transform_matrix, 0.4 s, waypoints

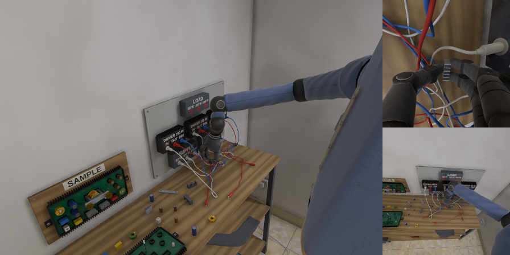R 771 -361 51, 29 -7 -95, 93 -21 30, 8, tips 0 -16 176, 15 15 178, -15 14 178. Base. Camera 113 538 750, 60 -70 -40, -77 -63 -6
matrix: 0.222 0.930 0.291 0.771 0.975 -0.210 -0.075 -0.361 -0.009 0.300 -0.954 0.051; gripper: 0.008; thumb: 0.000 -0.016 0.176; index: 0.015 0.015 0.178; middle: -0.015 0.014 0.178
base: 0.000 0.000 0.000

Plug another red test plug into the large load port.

matrix: 0.222 0.944 0.245 0.770 0.975 -0.213 -0.064 -0.361 -0.008 0.253 -0.967 0.041; gripper: 0.000; thumb: 0.000 -0.008 0.173; index: 0.015 0.010 0.176; middle: -0.015 0.009 0.176
